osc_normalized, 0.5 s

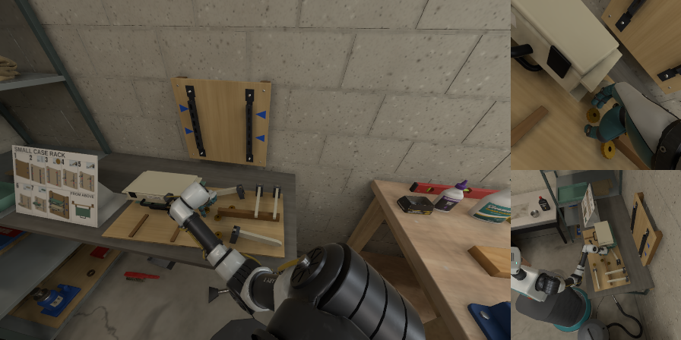R 543 -336 31, 0 0 -100, 69 -72 0, 44, tips 15 17 125, 23 76 126, 6 76 125, -10 40 66, -21 39 59. Base. Head -51 36. Camera 59 -72 632, 49 -63 -60, -78 -63 2

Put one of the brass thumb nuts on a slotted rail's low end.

[0.001, -0.009, -0.005, 0.000, 0.000, 0.000, 0.44, 0.000, 0.058, 0.000, 0.000, -0.072, 0.000, 0.000, -0.055, 0.000, 0.000, 0.000, 0.000, 0.000, 0.000, 0.000, 0.000, 0.000, 0.000, 0.000, 0.000]
